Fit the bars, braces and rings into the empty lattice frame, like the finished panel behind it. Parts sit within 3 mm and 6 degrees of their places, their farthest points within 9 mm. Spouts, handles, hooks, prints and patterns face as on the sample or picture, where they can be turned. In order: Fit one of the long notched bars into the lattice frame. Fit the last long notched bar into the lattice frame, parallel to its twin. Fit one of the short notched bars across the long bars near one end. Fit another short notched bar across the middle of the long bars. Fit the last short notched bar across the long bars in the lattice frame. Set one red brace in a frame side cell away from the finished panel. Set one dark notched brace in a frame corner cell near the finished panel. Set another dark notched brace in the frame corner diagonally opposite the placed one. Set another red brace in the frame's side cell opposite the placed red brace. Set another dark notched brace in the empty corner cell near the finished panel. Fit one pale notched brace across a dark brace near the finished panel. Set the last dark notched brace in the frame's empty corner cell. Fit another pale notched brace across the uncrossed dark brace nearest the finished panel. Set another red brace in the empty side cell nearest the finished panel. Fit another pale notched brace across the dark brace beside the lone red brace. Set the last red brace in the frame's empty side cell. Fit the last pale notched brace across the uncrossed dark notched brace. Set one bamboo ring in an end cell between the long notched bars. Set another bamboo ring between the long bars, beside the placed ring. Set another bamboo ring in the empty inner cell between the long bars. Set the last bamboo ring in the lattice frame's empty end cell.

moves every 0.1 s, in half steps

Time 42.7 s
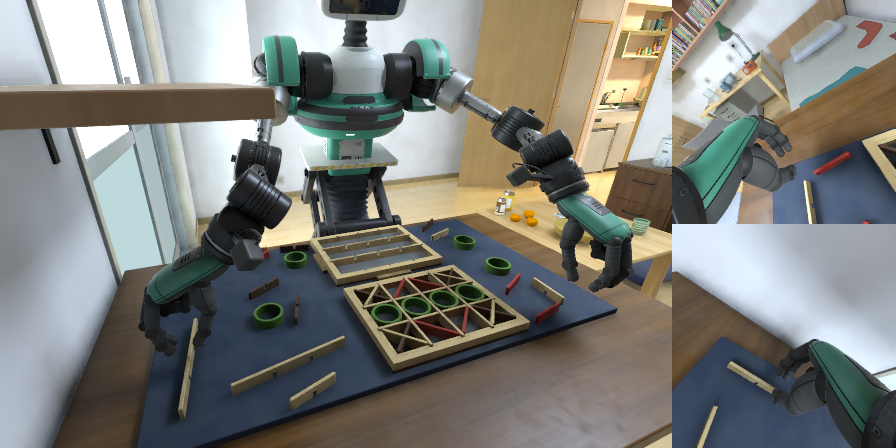C523 R448578337491600497404491472019t515530624i524564625m507564625r490540566l478539559e457540429 L603572366504600492448509585019t515470624i523437625m506436625r490460566l479461559e617528473

R500524503
R500524500
R500520500
R501516502t500502500i500498500m500497500
R500510500t500505500i500496500m500495500
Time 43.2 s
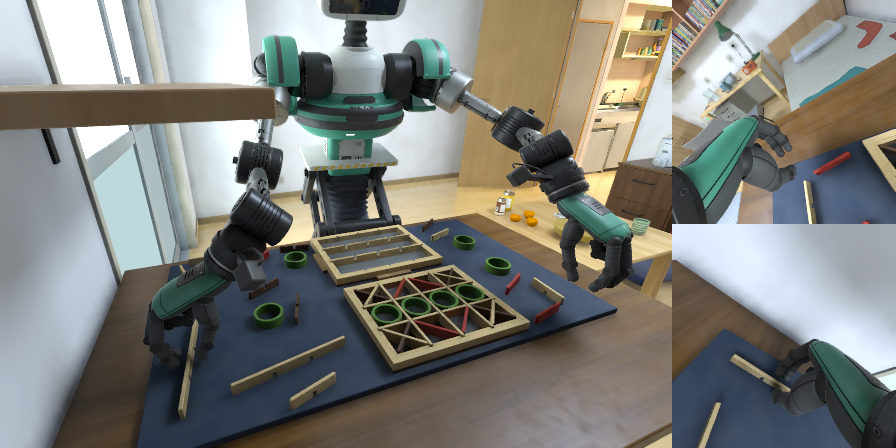C523 R447584337491600497404491472019t515530624i524564625m507564625r490540566l478539559e457541429 L603572366504600492448509585019t515470624i523437625m506436625r490460566l479461559e617528473

R500504500i500495500
Rt500505500i500495500m500495500
Rt500504500i500495500m500495500
Rt500504500i500495500m500495500
Rt500504500i500495500m500495500
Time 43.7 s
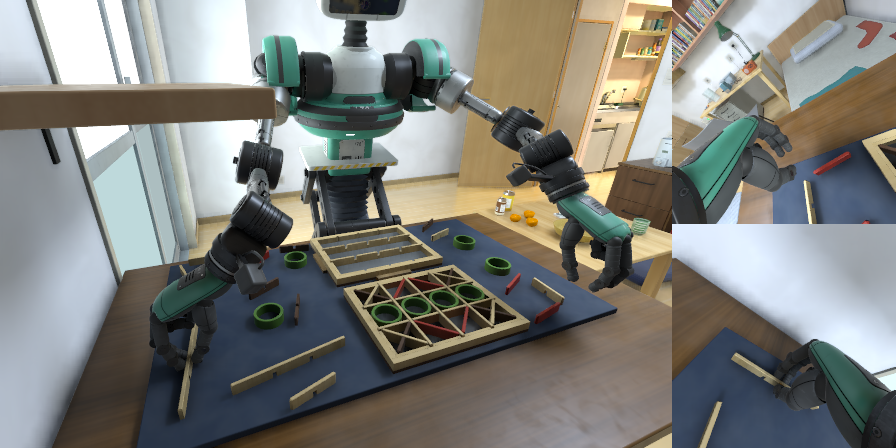C523 R448585337491600497404491472004t515537624i524556625m507556625r490540566l478539559e457541430 L603572366504600492448509585019t515470624i523437625m506436625r490460566l479461559e617528473

Rt500505500i500495500m500495500
Rt500504498i499498499m500498499
R500498500t501512495i498495497m499495496r500501498l501501498
R500492500t502519492i498492496m499492495r500500497
R500482500t502520492l501501497
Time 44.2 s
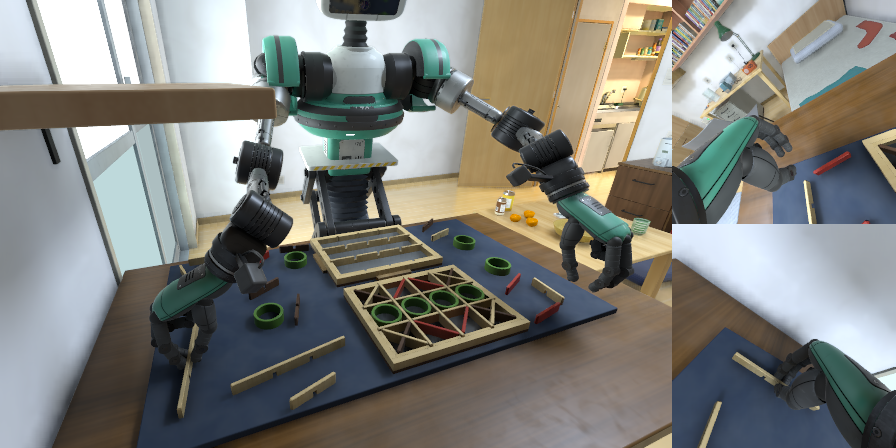C523 R448585337491600497404491472000t515539624i524554625m506554625r490540564l479540558e457541429 L603572366504600492448509585019t515470624i523437625m506436625r490460566l479461559e617528473

R500468500r500500497
R503460503500498500500i498491497m499491496r500500497l501500498
R512460514500492500500t502518493m499491495l500500498
R524466527500486500500i497491496r500500497l500500498
R541472544500476500500
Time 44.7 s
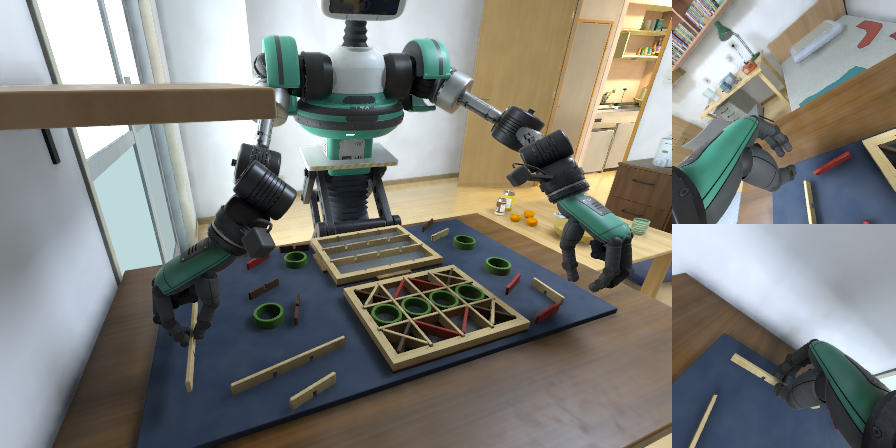C523 R450576339491600497406491468000t515539624i524553625m507554625r490540561l479540555e455543432 L603572366504600492448509585019t515470624i523437625m506436625r490460566l479461559e617528473

R556480557500466500500r500501497l500501498
R563490562503462500500e476546551
R563498562503462500500
R560500562502462499500r500501498l500501498
R559500560500462500500
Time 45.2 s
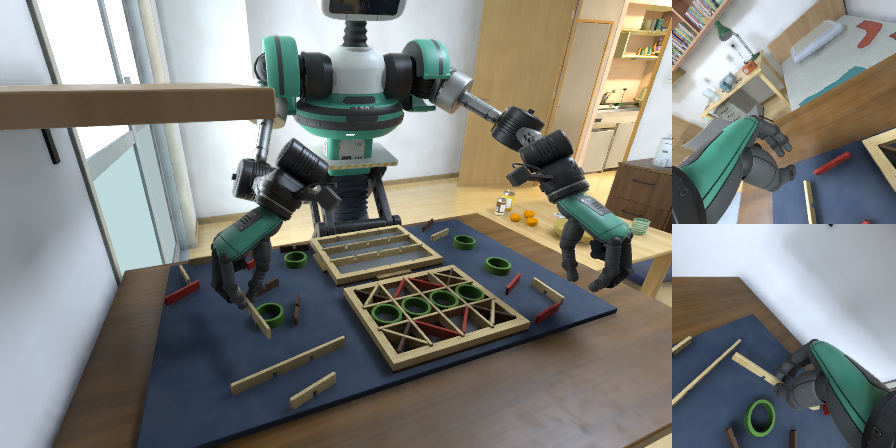C523 R466573355493600494422491438000t515539624i523554625m507554625r490541557l478541552e450555445 L603572366504600492448509585019t515470624i523437625m506436625r490460566l479461559e617528473

R556500557500462500500
R555502556502462499500r500502499
R553500554502462499500
R553500552500462500500
R551500551500462500500e480508528
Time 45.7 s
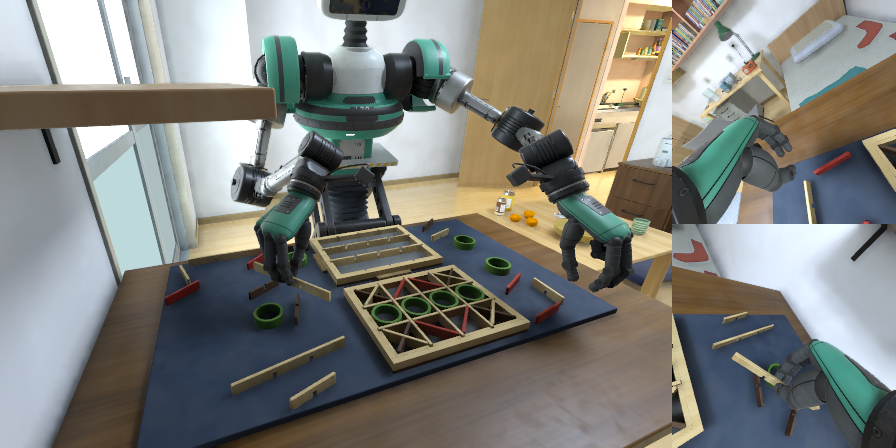C523 R480573369494600492446490417000t515539624i523554625m507554625r490543556l478542551e445561456 L603572366504600492448509585019t515470624i523437625m506436625r490460566l479461559e617528473

R549500550502464499500e477506525
R548500548502464499500
R548500548502462499500
R547500547500462500500
R544498544500462500500
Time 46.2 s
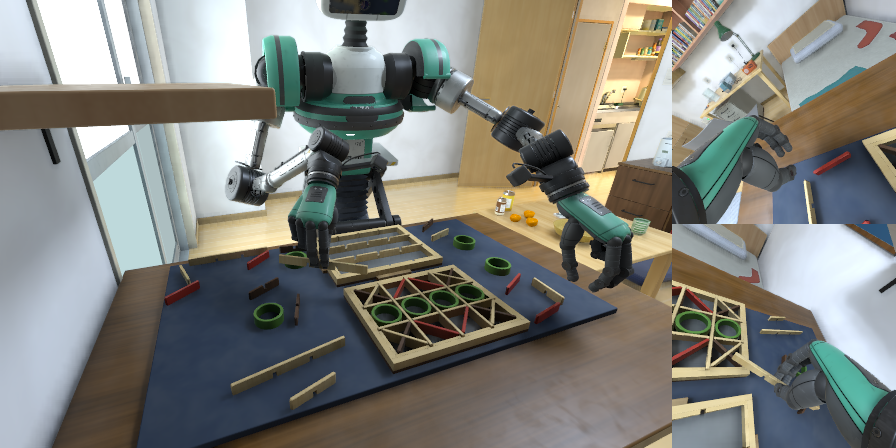C523 R493573382497600491478491403000t515539624i523554625m507554625r490543556l478542551e440562462 L603572366504600492448509585019t515470624i523437625m506436625r490460566l479461559e617528473

R541500544502462499500
R540498542502462499500
R539500541500462500500
R539500538500464500500
R537500536500464500500
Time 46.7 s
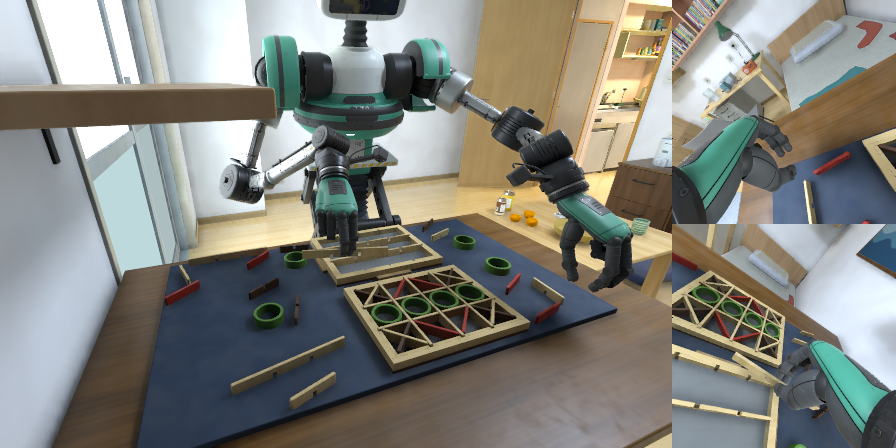C523 R504573393500600491513491401000t515539624i523554625m507554625r490543556l478542551e435562465 L603572366504600492448509585019t515470624i523437625m506436625r490460566l479461559e617528473

R537498536502462499500
R535500536502462499500
R532500533500462500500e478490496
R531500532499462498500
R529498530500462497500
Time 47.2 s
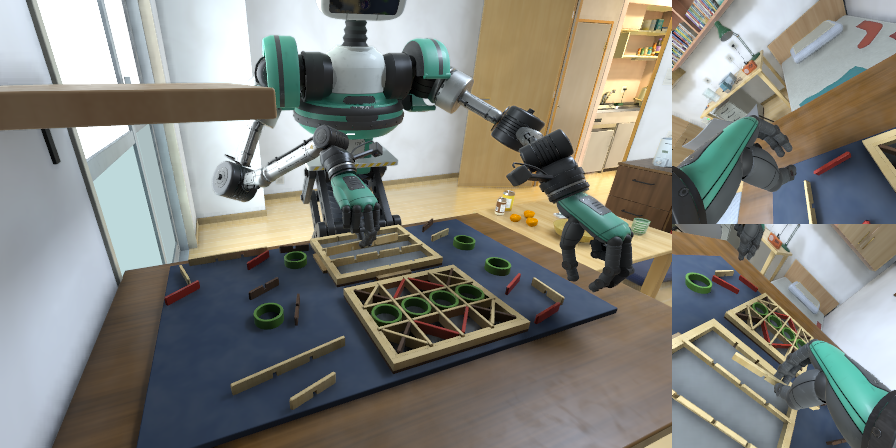C523 R514574404503600492549491413000t515539624i523554625m507554625r490543556l478542551e431560465 L603572366504600492448509585019t515470624i523437625m506436625r490460566l479461559e617528473

R529498530502462499500
R527498527500462500500
R525500526500464500500
R525500526502464499500
R524500524502462499500
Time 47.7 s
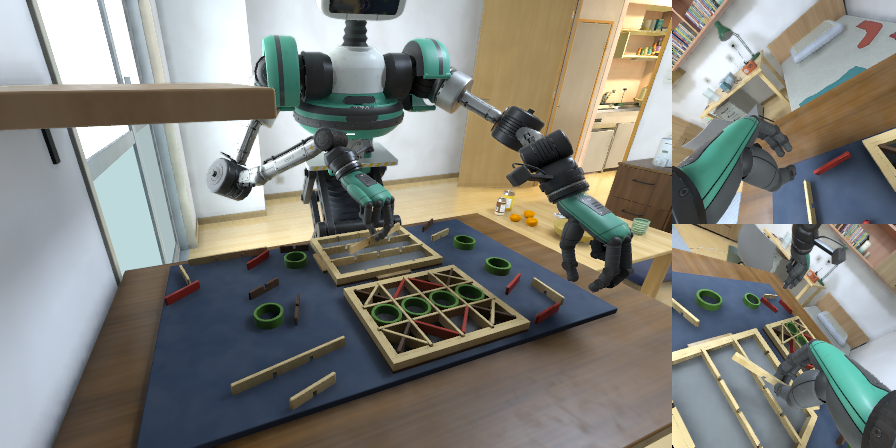C523 R522574411505600494575492435000t515539624i523554625m507554625r490543556l478542551e428558462 L603572366504600492448509585019t515470624i523437625m506436625r490460566l479461559e617528473

R523500523500462500500
R520498520500462500500
R519498518502462499500
R517498517502462499500
R516500518500462500500
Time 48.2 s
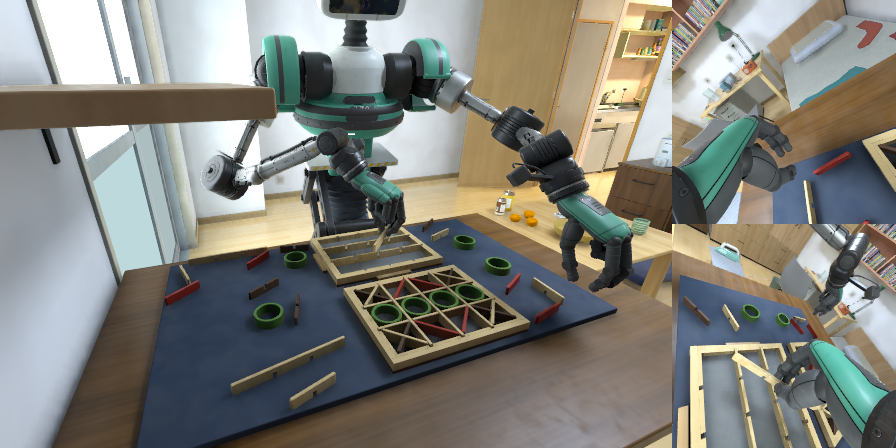C523 R527574417507600497593492465000t515539624i523554625m507554625r490543556l478542551e428555456 L603572366504600492448509585019t515470624i523437625m506436625r490460566l479461559e617528473

R515500517500464500500
R515498514502464499500
R513500512502462499500
R513500512500462500500i499492497
R511498509500462500500
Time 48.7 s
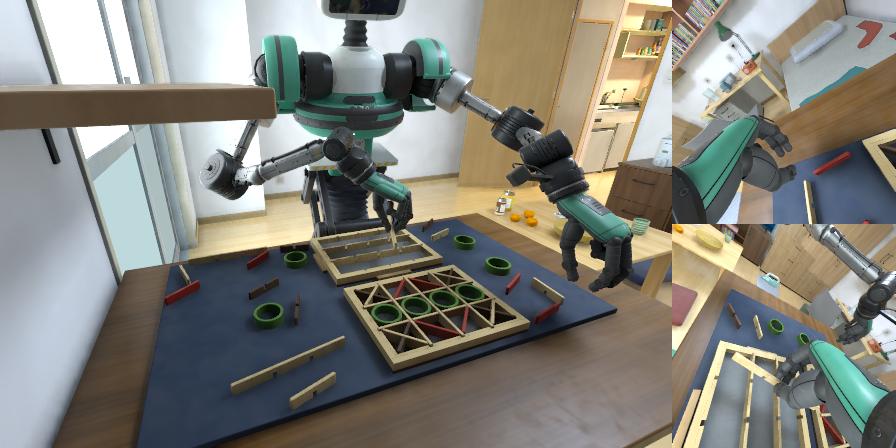C523 R531574421507600499600493499000t515539624i523554625m507554625r490543556l478542551e431553450 L603572366504600492448509585019t515470624i523437625m506436625r490460566l479461559e617528473

R508500509500462500500
R508508509500462500500
R507516508502464499500
R503520503502472499500
R501520502500482500500
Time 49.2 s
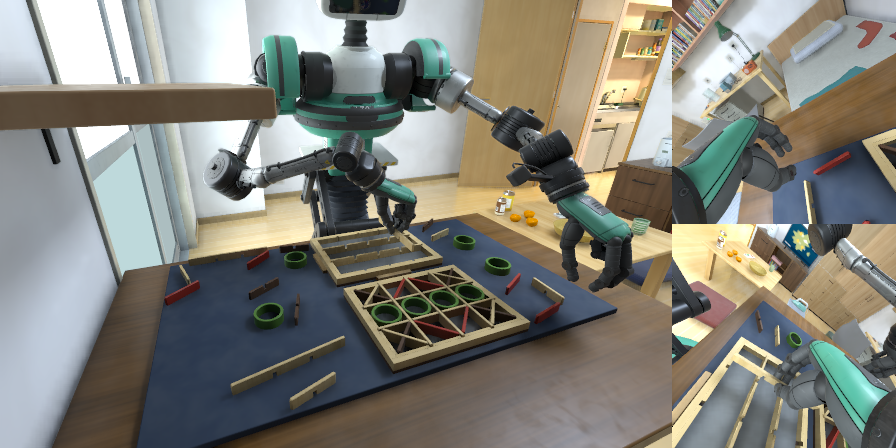C523 R533577422507600502595492531000t515539624i524554625m507554625r490543556l478542551e435551446 L603572366504600492448509585019t515470624i523437625m506436625r490460566l479461559e617528473

R501512502500490500500
hold
hold
hold
R500504500498502501500
R500508500498502504500
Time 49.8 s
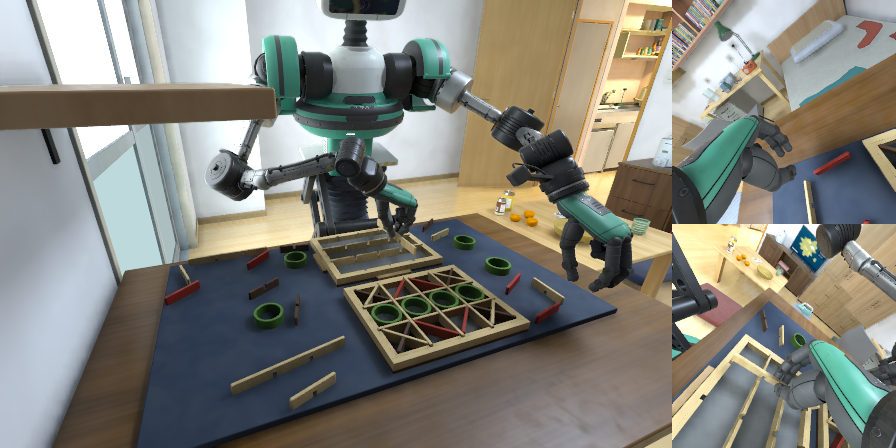C523 R533578422507600503593492535000t515539624i524554625m507554625r490543556l478542551e436552445 L603572366504600492448509585019t515470624i523437625m506436625r490460566l479461559e617528473

R500510500
R500508500
R500508500
R500508500
R500510500
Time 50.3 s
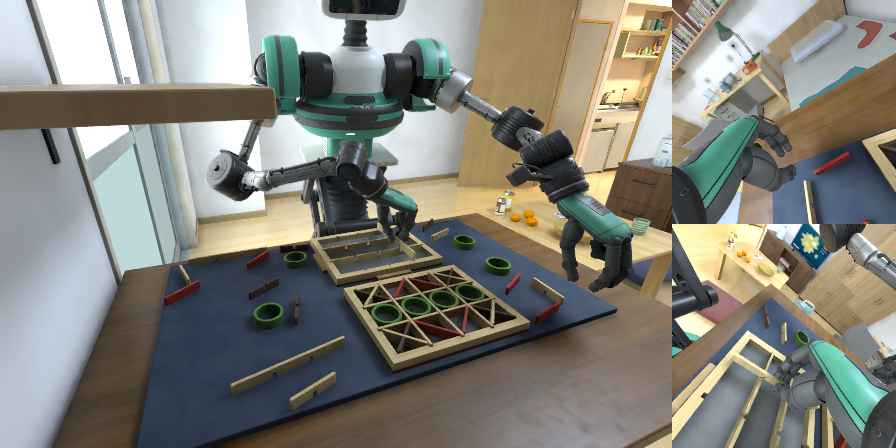C523 R533581422506600502594494535000t515539624i524554625m507554625r490543556l478542551e436552446 L603572366504600492448509585019t515470624i523437625m506436625r490460566l479461559e617528473

R500510500
R500508500
R500508500
R500506500
hold
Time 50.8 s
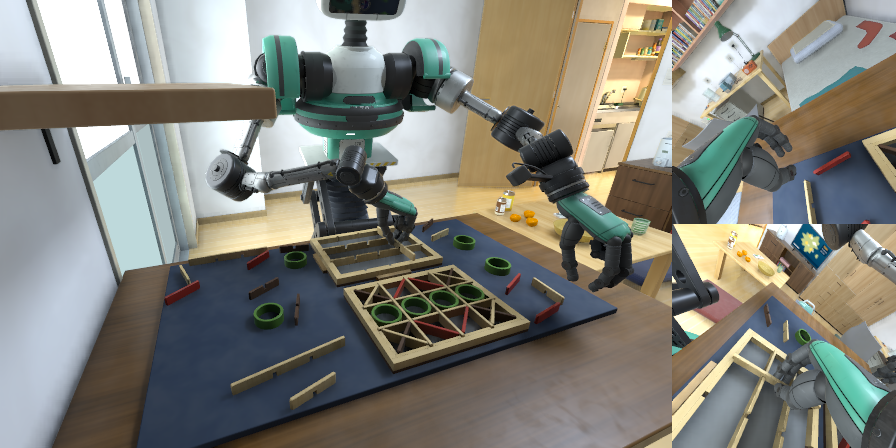C523 R533583422506600502594494535000t515539624i524554625m507554625r490543556l478542551e436552446 L603572366504600492448509585019t515470624i523437625m506436625r490460566l479461559e617528473

hold
R500508500503500500500t504527488i496488495m498487494
R500512500t504530485i496486494m498486493
R500514500501500502500t505531484i496485493m498485492
R499518498
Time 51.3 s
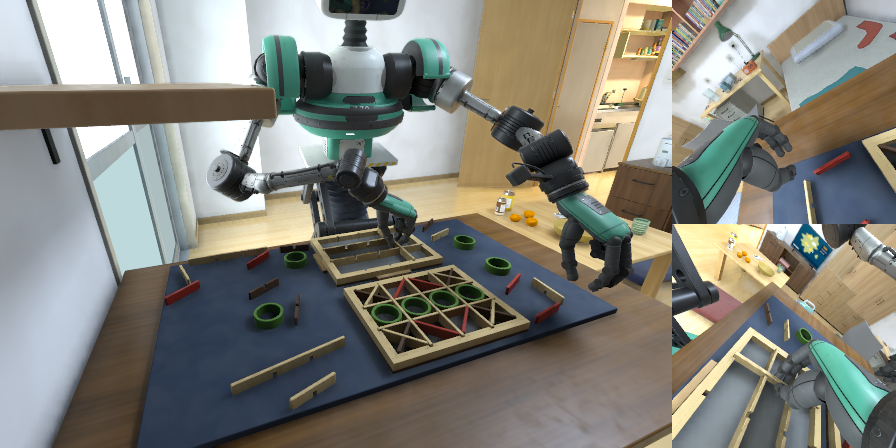C523 R533584422506600503594494535000t515540624i523554625m506554625r490543556l478542551e436552447 L603572367504600492448509585019t515470624i523437625m506436625r490460566l479461559e617528473

R499520498
R497520500t504530485i498484493m496484491
hold
R497516500
R497516500
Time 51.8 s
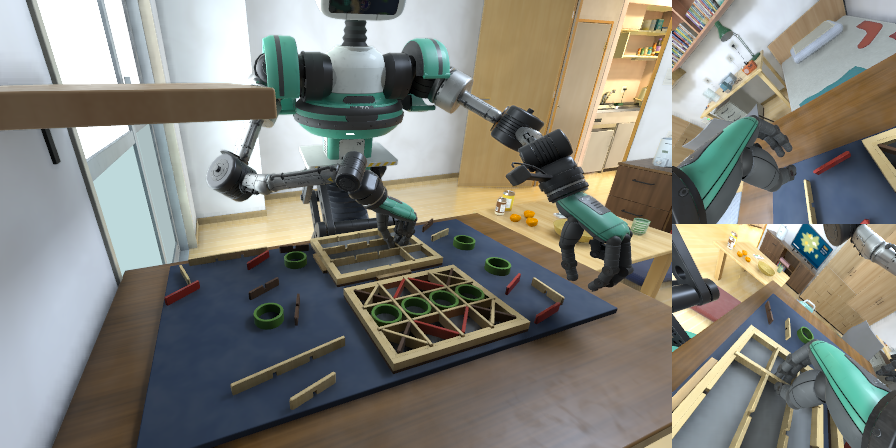C523 R533586422506600503594494535000t516540623i524554625m506554625r490543556l478542551e436553447 L603572367504600492448509585019t515470624i523437625m506436625r490460566l479461559e617528473

hold
Rt502523490i497488495m500488494
R498506501t501508497i499496498m500496498
R501498502t500499500i500501500m499500500
R501498502t500499500i500501500m499501500
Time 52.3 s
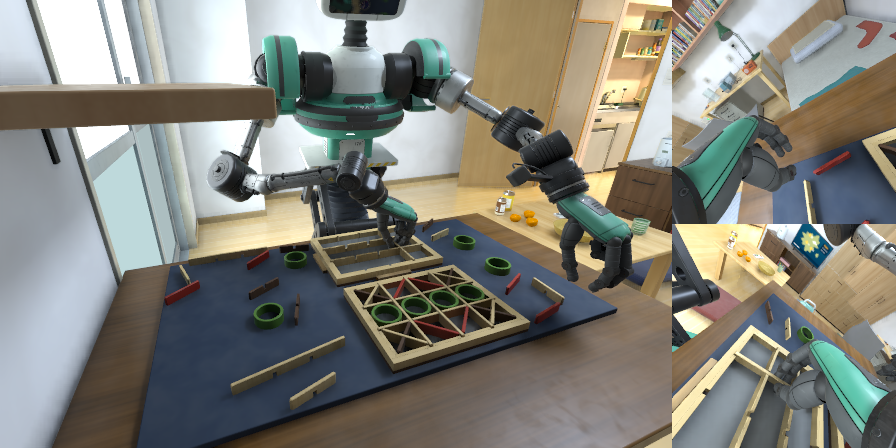C523 R533586422505600503594494534001t516539624i524555625m506555625r490543556l478542551e436553447 L603572366504600492448509585019t515470624i523437625m506436625r490460566l479461559e617528473

Rt500499500i500502500m499502500
R498498501t500499500i500502500m500502500
Rt500497500i500504500m500504500
Ri500503500
Ri500503500r500499502l500499501
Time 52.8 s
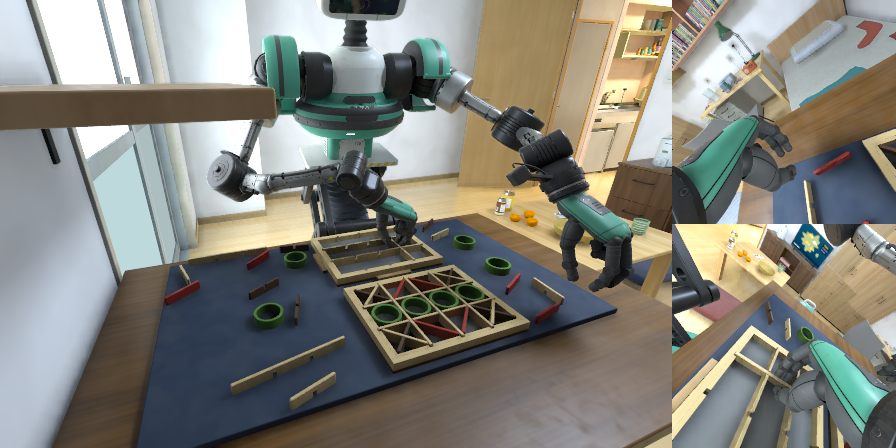C523 R533586422505600503594494534009t515535624i524559625m506559625r490543556l478542551e436553447 L603572366504600492448509585019t515470624i523437625m506436625r490460566l479461559e617528473

R500496500t500498500r500498506l501498505
R500474500r500499504l500499503
R499452498500502500500t500496500i500502500m501503500r500497504l501499505
R492450485500508500500t500496501i500503500m501504500r500498504l501499504
R482464468500514500500i500503500l501499504
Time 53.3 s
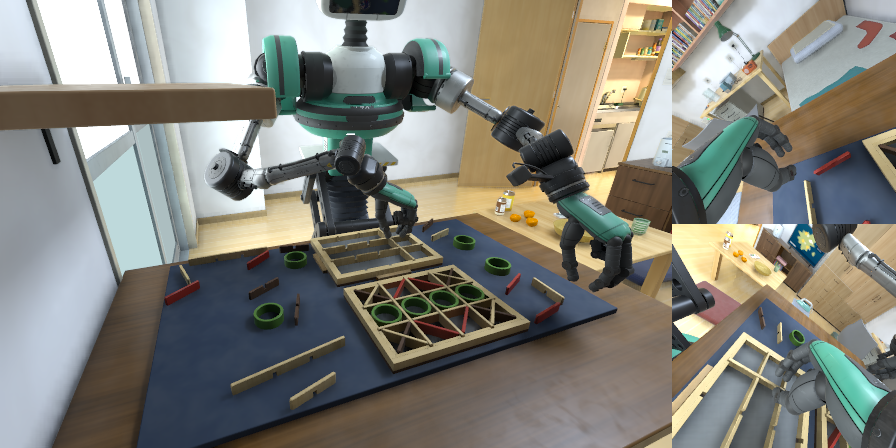C523 R532578421505600503595494532015t515532624i524562625m506562625r490540562l479540557e436551445 L603572366504600492448509585019t515470624i523437625m506436625r490460566l479461559e617528473

R468482446502524499500t500498500
R458494428502534499500r500500502
R454500421500538500500l500500501
R453500419498538501500r500501501
R453500419497536500500r500501501
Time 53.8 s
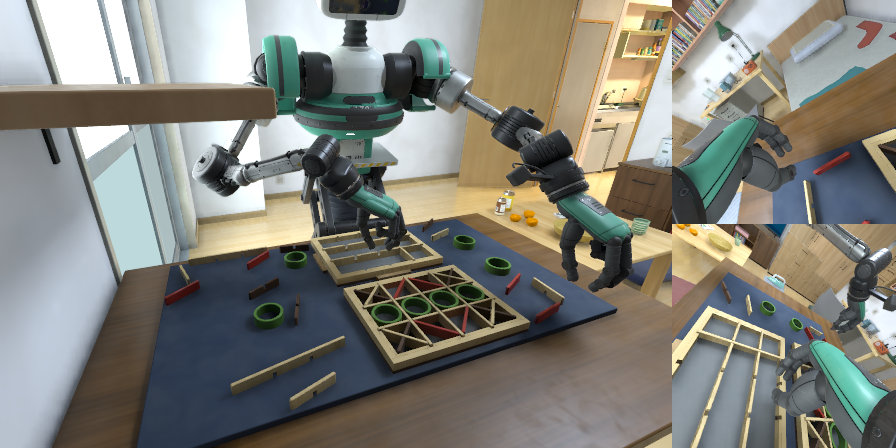C523 R522575403506600502600494503019t515530624i524564625m507564625r490539565l479539559e429548445 L603572366504600492448509585019t515470624i523437625m506436625r490460566l479461559e617528473

R454500421499536498500
R454500421500538500500
R453500419498538501500
R455498419497538500500
R454498421497538500500
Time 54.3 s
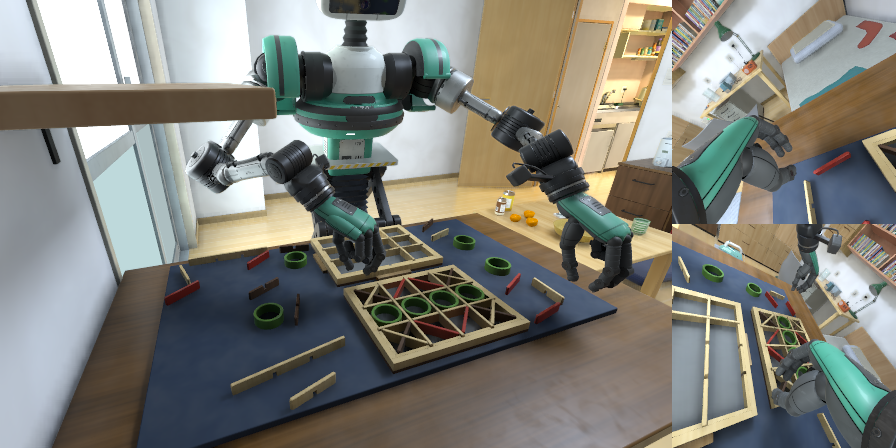C523 R510575381507600498595493469019t515530624i524564625m507564625r490540566l479539560e425546445 L603572366504600492448509585019t515470624i523437625m506436625r490460566l479461559e617528473

R454498421497538500500
R454500421500536500500
R454500421500536500500
R455498419498538501500
R455500419497538500500
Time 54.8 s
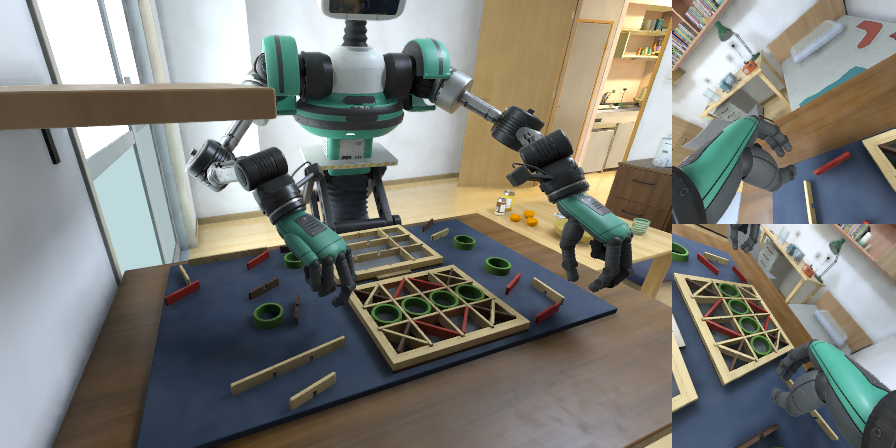C523 R496575357506600495577492436019t515530624i524564625m507564625r490540566l479539560e427544442 L603572366504600492448509585019t515470624i523437625m506436625r490460566l479461559e617528473

R454500421497538500500
R454502421498538501500
R457504424498536501500
R467512438498528501500
R476518457498520501500
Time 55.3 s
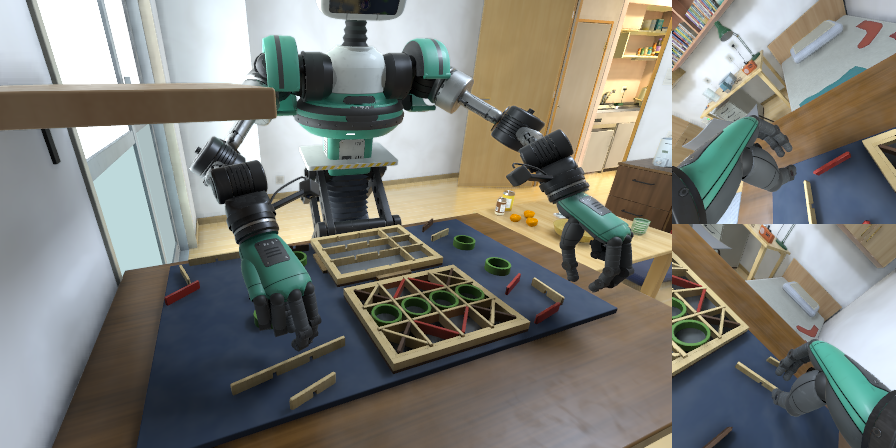C523 R485577338504600494554492416019t515530624i524564625m507564625r490540566l479539560e432541436 L603572366504600492448509585019t515470624i523437625m506436625r490460566l479461559e617528473

R487514479498510501500
hold
hold
R501500502498500501500
hold
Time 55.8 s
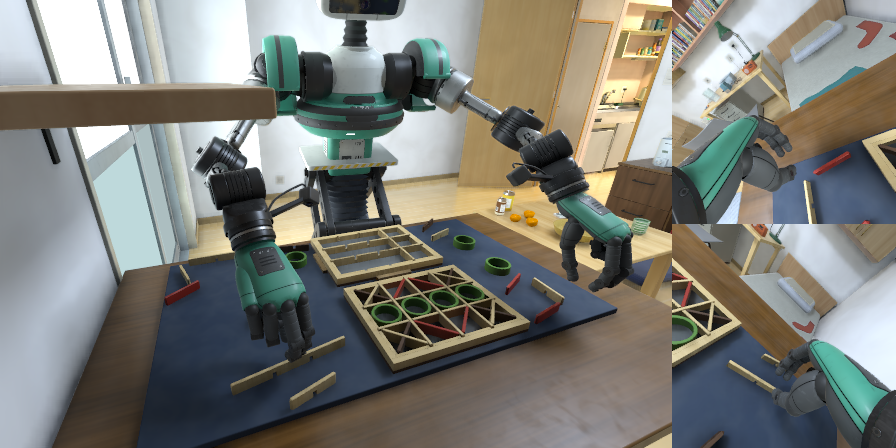C523 R484578336503600492551492415019t515530624i524564625m507564625r490540566l479539560e434541435 L603572366504600492448509585019t515470624i523437625m506436625r490460566l479461559e617528473

hold
R501508502
R501518502
R503524500
R502524499
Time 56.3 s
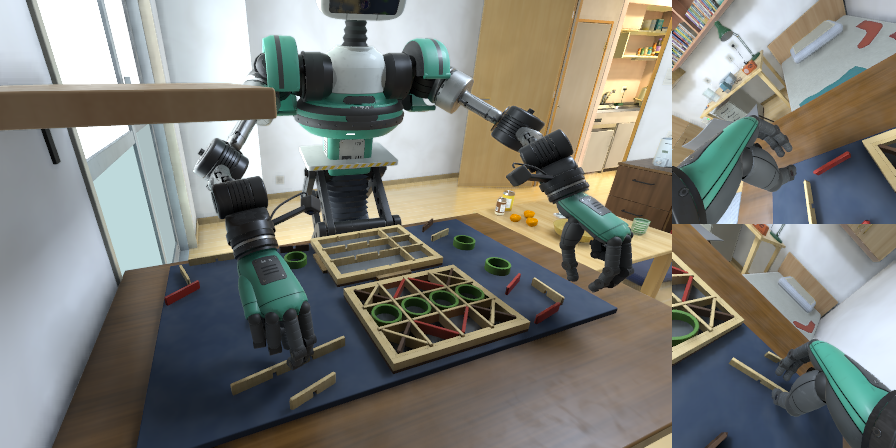C523 R484582336503600492552492415019t515530624i524564625m507564625r490540566l479539560e434542436 L603572366504600492448509585019t515470624i523437625m506436625r490460566l479461559e617528473

R500522500
R498518501t500502500i500497500m500497500
R498510501t500504500i500495500m500495500
Ri500495500m500495500
R501500502t500504500i500495500m500494500
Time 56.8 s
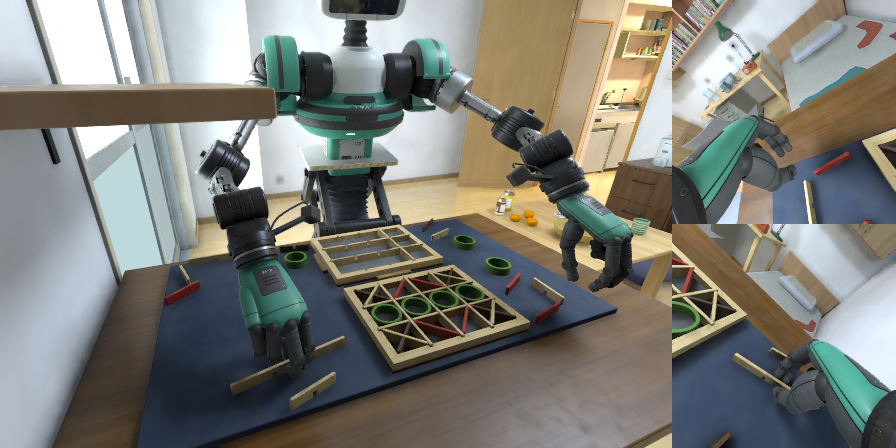C523 R484585336503600492552492415011t515533624i524559625m507559626r490540566l479539560e435543436 L603572366504600492448509585019t515470624i523437625m506436625r490460566l479461559e617528473

Rt500503500i500495500m500494500
R500500500t500503500i500495500m500494500
Rt499504501i500494500m500494500
Ri500495500
Rt500504499i499498499m499498499
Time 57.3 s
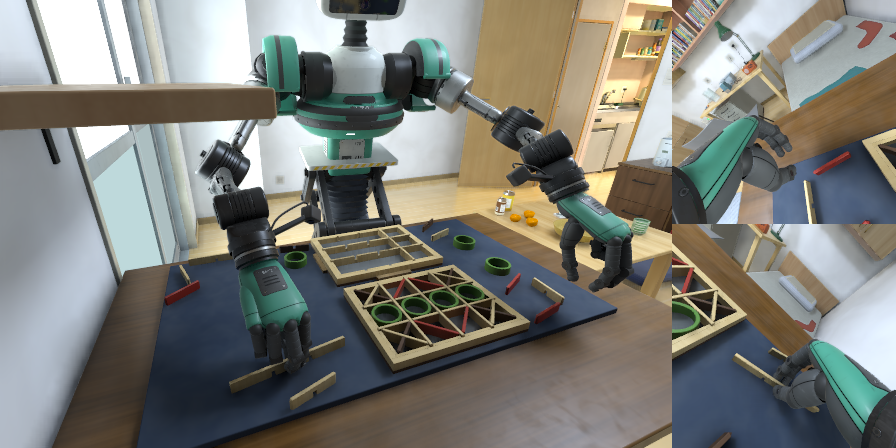C523 R484585336503600492552492415002t515535626i524553626m507552626r490540566l479539560e435543436 L603572366504600492448509585019t515470624i523437625m506436625r490460566l479461559e617528473

Rt502512495i498496497m499495496r500500498l500500498
R500492500t503519492i498493496m499492495r500500497
R500480500t503519492i498492496m499491495l501500497
R500468500t502519492i498490496m499490495r500500497
R500460503r500500497l501501497
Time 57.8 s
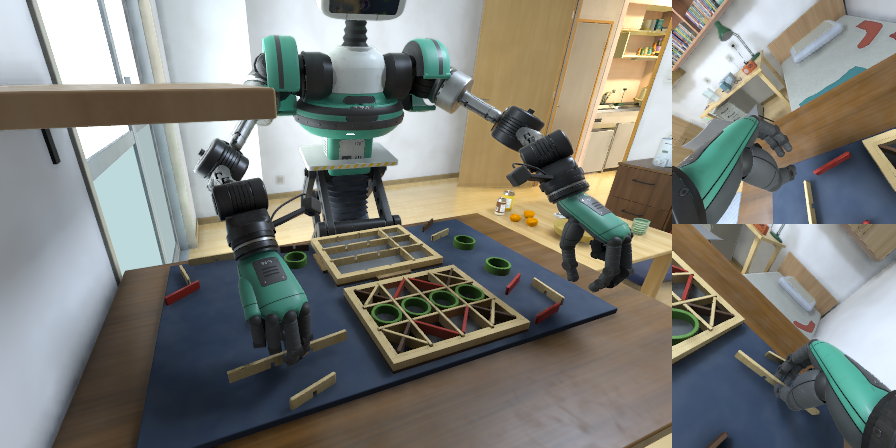C523 R484581336503600492552492415000t515538624i523553625m506552625r491540562l479539556e434542436 L603572366504600492448509585019t515470624i523437625m506436625r490460566l479461559e617528473

R506458516500494500500
R514462531500486500500r500500497l500500498
R522472552500474500500l500500498
R528482568500466500500r499500497l500500498
R532490576500464500500
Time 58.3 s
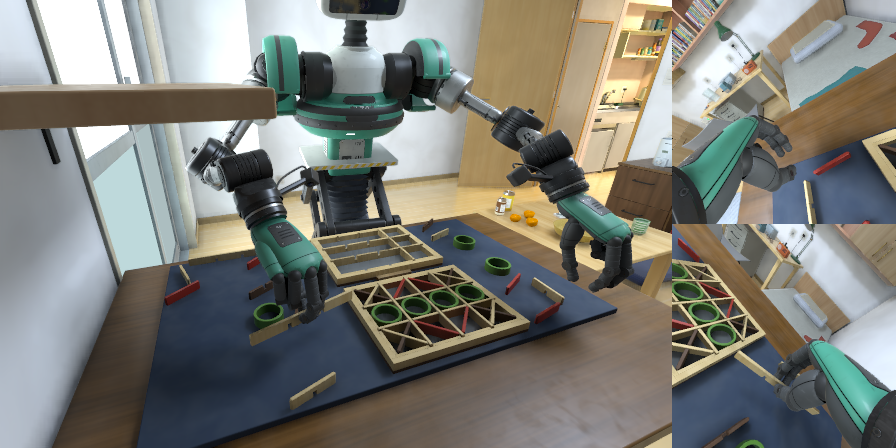C523 R489574346504600492565491425000t515538624i524553625m506552625r490540559l479540553e429542439 L603572366504600492448509585019t515470624i523437625m506436625r490460566l479461559e617528473

R533496577502462499500r500501498l500501498
R535500579502462499500
R535502579502462499500
R533500577502462499500r499501499l500501499
R535500576503462500500
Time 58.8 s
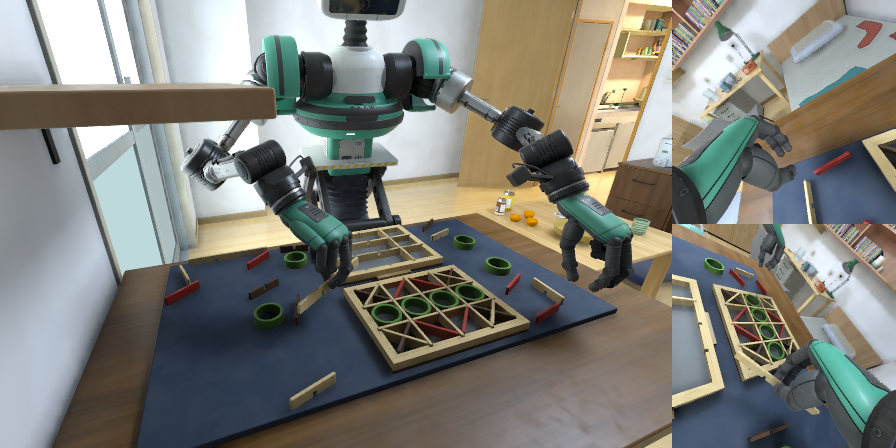C523 R499573369507600495588491454000t515538624i524553625m506552625r490541556l478541551e423544445 L603572366504600492448509585019t515470624i523437625m506436625r490460566l479461559e617528473

R535500576501462502500
R533500577500462500500m500491496r500502499
R533500577502462499500
R533500577502462499500
R535498576502462499500
